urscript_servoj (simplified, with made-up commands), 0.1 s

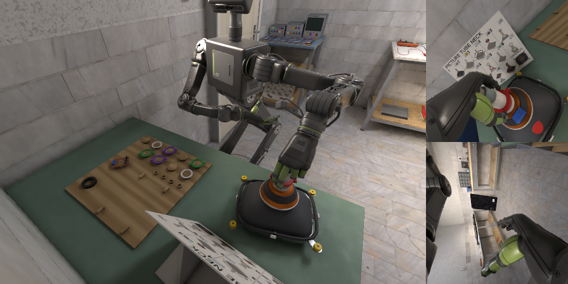R joints 40 -9 -90 95 -65 48 -119, 14 257 173, -94 11 34, -12 80 -59, 96, tips 15 -12 123, 21 106 124, 4 106 125, -13 107 122, -28 104 102. L joints 101 108 -90 103 85 -63 6, 355 583 203, 2 0 -100, -98 -20 -2, 52, tips 15 -12 124, 24 -79 125, 6 -79 126, -10 -42 58, -22 -41 53. Torso joints 379. Base. Camera 753 774 650, -47 -63 -62, -79 62 -3
right: servoj([0.7000, -0.1633, -1.5784, 1.6573, -1.1410, 0.8407, -2.0700])
right: rq_move(0)
right: set_thumb([0.015, -0.012, 0.123])
right: set_index([0.021, 0.106, 0.124])
right: set_middle([0.004, 0.106, 0.125])
right: set_ring([-0.013, 0.107, 0.122])
right: set_little([-0.028, 0.104, 0.102])
left: servoj([1.7710, 1.8909, -1.5739, 1.7979, 1.4809, -1.0999, 0.1130])
left: rq_move(118)
left: set_thumb([0.015, -0.012, 0.124])
left: set_index([0.024, -0.079, 0.125])
left: set_middle([0.006, -0.079, 0.126])
left: set_ring([-0.010, -0.042, 0.058])
left: set_little([-0.022, -0.041, 0.053])
set_torso([0.379])
set_base([0.000, 0.000, 0.0000])

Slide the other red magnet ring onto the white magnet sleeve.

left: servoj([1.7704, 1.8887, -1.5686, 1.7970, 1.4818, -1.1047, 0.1137])
left: rq_move(101)
left: set_thumb([0.015, -0.008, 0.124])
left: set_index([0.024, -0.083, 0.125])
left: set_middle([0.006, -0.083, 0.126])
left: set_little([-0.021, -0.041, 0.053])
set_base([0.000, 0.000, 0.0001])
